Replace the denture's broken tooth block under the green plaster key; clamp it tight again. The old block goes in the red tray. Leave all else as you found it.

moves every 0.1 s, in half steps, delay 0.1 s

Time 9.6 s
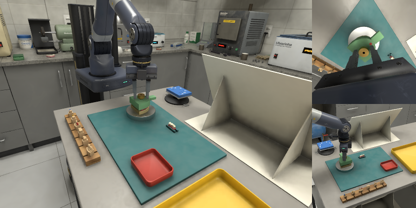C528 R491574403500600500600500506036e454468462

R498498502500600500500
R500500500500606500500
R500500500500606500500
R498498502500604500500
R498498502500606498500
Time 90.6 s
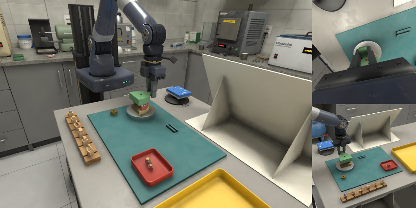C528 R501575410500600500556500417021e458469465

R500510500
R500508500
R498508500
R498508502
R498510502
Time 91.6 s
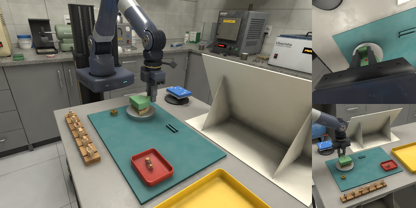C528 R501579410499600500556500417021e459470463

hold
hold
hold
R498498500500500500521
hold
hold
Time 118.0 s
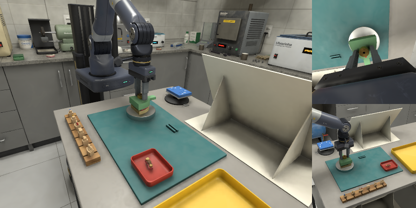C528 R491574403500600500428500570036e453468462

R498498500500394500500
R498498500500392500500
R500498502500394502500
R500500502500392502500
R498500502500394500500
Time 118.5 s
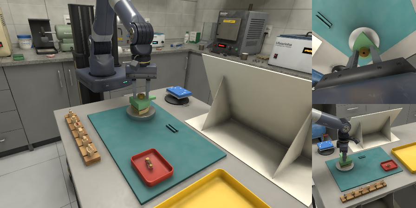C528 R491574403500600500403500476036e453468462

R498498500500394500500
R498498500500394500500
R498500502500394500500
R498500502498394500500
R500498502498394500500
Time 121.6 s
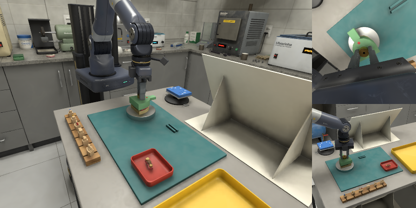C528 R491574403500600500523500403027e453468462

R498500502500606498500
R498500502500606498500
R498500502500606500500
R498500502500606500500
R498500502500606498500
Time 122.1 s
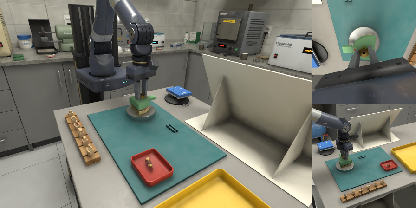C528 R491574403500600500430500429027e453468462

R498500502500608498500
R498500502500608498500
R498500502502608498500
R498500502502606498500
R498500502500606498500
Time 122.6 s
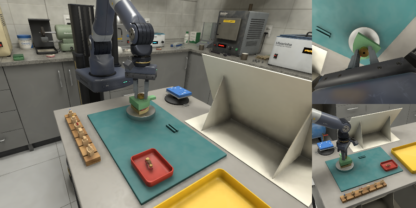C528 R491574403500600500402500521027e453468462

R498500502500608498500
R498500502500606498500
R498500502500606498500
R498500500500608500500
R498500500500608500500
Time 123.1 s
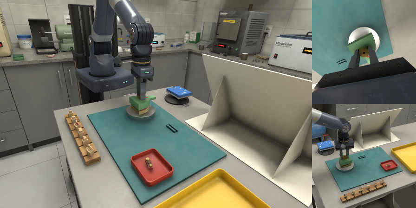C528 R491574403500600500467500594027e453468462

R498500500500606498500
R498500500500606498500
R498500500500592500500
R498500500500572500500
R498498500500540500500
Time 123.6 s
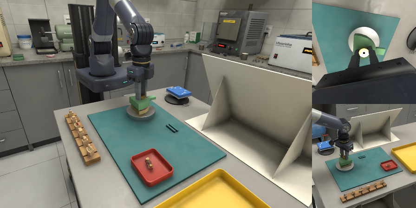C528 R491574403500600500555500583027e453468462

R498498500500514500500
hold
hold
R498498500500500500510
R498498500500500500509
hold
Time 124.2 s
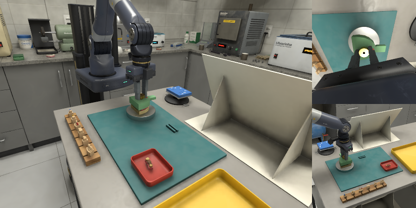C528 R491574403500600500565500576027e453468462

R500500502
R500500502500484500500
R500500502500456500500
R498498502500428500500
R498498502500408500500
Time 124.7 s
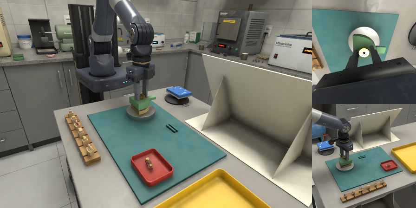C528 R491574403500600500553500585036e453469462

R498498500500400500500
R498500500498392500500
R498500502498392500500
R500498502500392500500
R500498500500392502500
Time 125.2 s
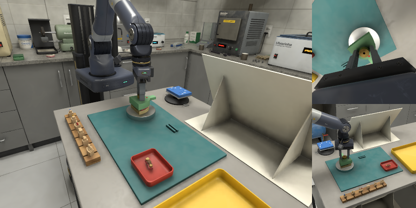C528 R491574403500600500462500593036e453468462

R498498500500394502500
R498498502500394500500
R498498502500394500500
R498500502500392500500
R500500502500392500500
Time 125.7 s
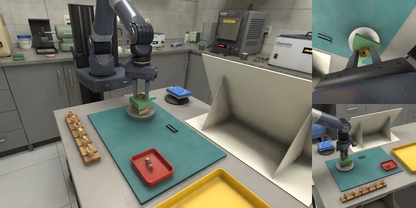C528 R491574403500600500401500517036e453468462

R498498500500392500500
R498498500500394502500
R498500502498394502500
R500500502500392500500
R500498500500392500500
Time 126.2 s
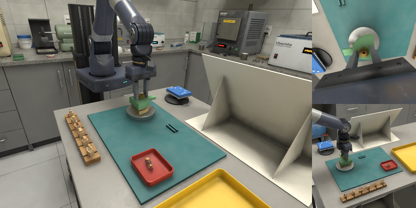C528 R491574403500600500433500425036e453468462

R498498500500394500500
R498498502500392500500
R498498502498392500500
R500498500498394500500
R500498502500394502500
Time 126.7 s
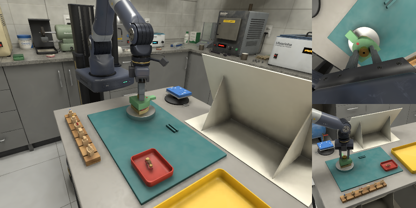C528 R491574403500600500529500404036e453468462

R498500502500394502500
R498500502500394500500
R498500500500400500500
R498498500498416500500
R498498502498442500500
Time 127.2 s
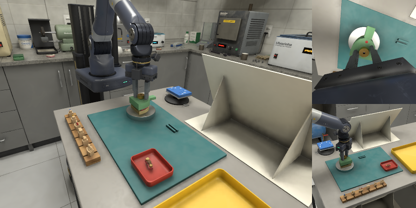C528 R491574403500600500596500471036e453469462

R498498502500474500500
hold
hold
R500498500500500500464
hold
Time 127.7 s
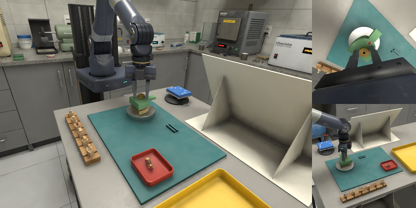C528 R491574403500600500600500496036e453468462

R498500502
hold
hold
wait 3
R498500502500528500500
R498500502500560500500
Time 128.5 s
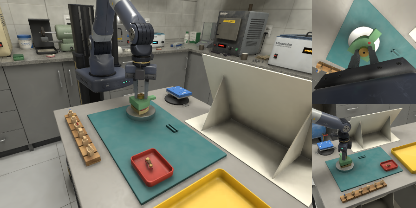C528 R491574403500600500600500497027e453468462

R498500502500582498500
R500500502500594498500
R500500502500602498500
R500500502500604498500
R500500502500604498500
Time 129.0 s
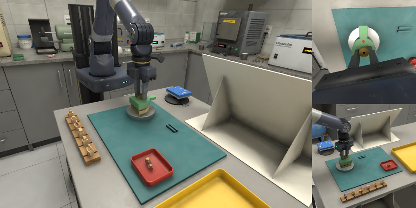C528 R491574403500600500570500429027e453468462

R500500502500604498500
R500500502500602498500
R500500500500602498500
R500500500500604498500
R500500500498602498500
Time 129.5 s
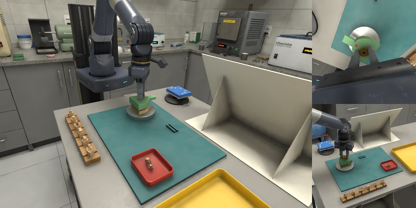C528 R491574403500600500479500402027e453469462

R500500500498600498500
R500500500500604498500
R500500500500604498500
R500500500500600498500
R498500500500602498500
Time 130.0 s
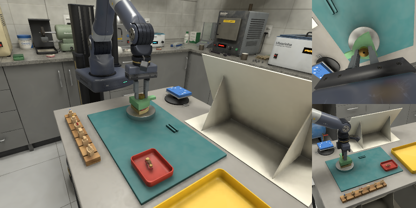C528 R491574403500600500408500462027e453468462

R498500500500604498500
R498500500500604498500
R498500500500604498500
R498500500498604498500
R498500500498600498500
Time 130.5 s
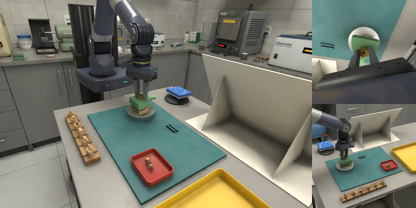C528 R491574403499600500416499555027e454469462

R498500500498586498500
R498500500498570498500
R498500500500550498500
R498500500500532500500
R498500500498528500500
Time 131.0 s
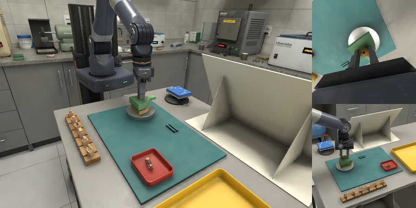C528 R491574403500600500475500597027e453469462

R498500500498526500500
R498500500500526500500
R498500500500526500500
R498500500500526500500
R498500502500526500500
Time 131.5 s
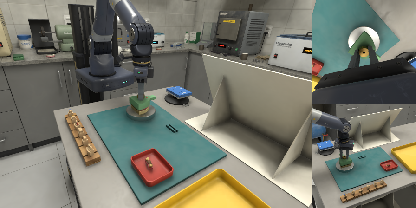C528 R491574403500600500500500600027e454469462

R498500502500526500500
R498500502500526500500
R498500502500520500500
R498500502500514500500
R498500502500512500500
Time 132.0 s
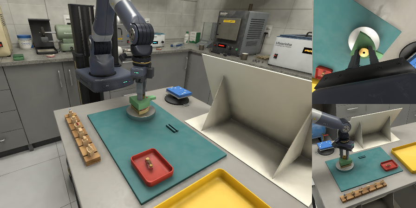C528 R491574403500600500521500598027e454469462

R498498502500498500500
hold
hold
hold
hold
R500498500500498500517
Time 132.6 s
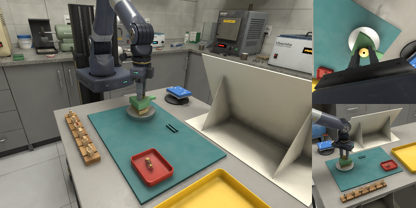C528 R491574403500600500523500597027e453469462

hold
hold
R498500502
R498498502500500500516
R498480502
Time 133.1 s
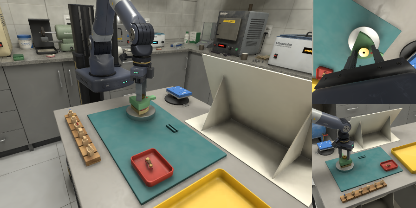C528 R491574403500600500522500598048e454469462

R498456502498500500527
R493432509
R485416522
R475414535
R471422543
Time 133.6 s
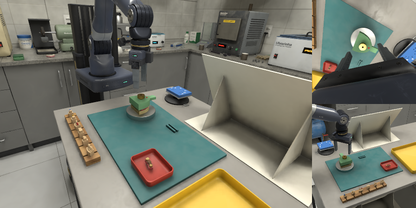C528 R489558406500600499522501598080e449463468

R473440537
R480458528502500500500
R488480513
R496494503
hold
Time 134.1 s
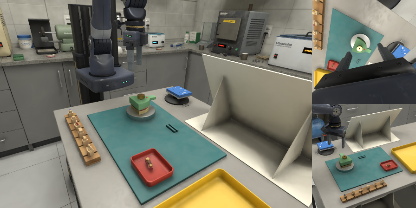C528 R484546413500600500522500598080e442457479

hold
hold
hold
hold
hold
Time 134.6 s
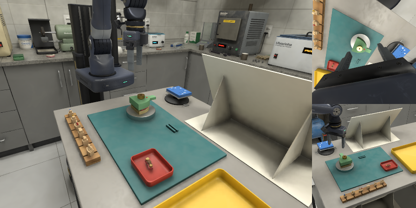C528 R484546413500600500522500598080e442457479

hold
hold
hold
hold
hold
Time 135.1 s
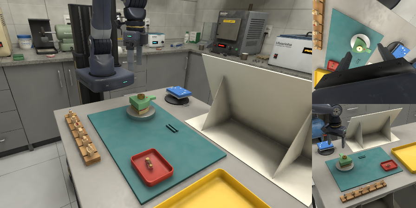C528 R484546413500600500522500598080e442457479

done
